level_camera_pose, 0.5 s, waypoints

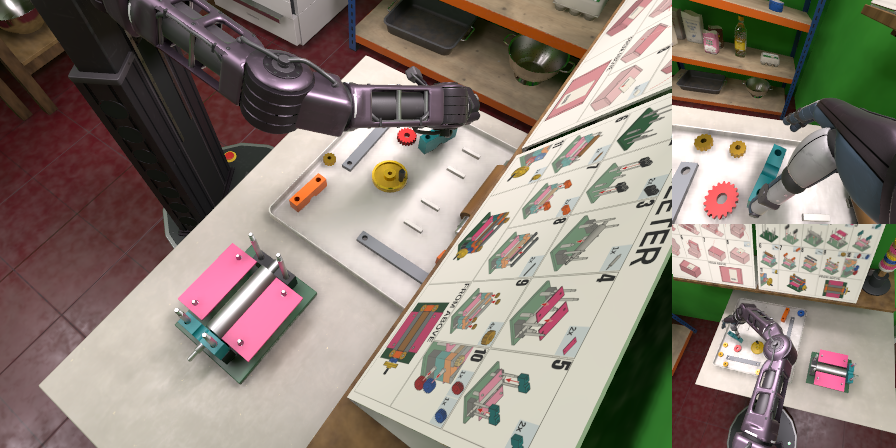R 178 703 623, -23 90 36, 85 1 53, 81, tips 12 -11 103, 20 89 104, 6 89 105, -9 34 55, -18 33 50. Base. Camera 802, -4 88 48, 100 4 0
R544676406477590536585501553081t500500500i500500500m500500500r500500500l500500500 B500500500

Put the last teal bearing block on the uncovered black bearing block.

R545691406477590536584500554081t500501501r500500499
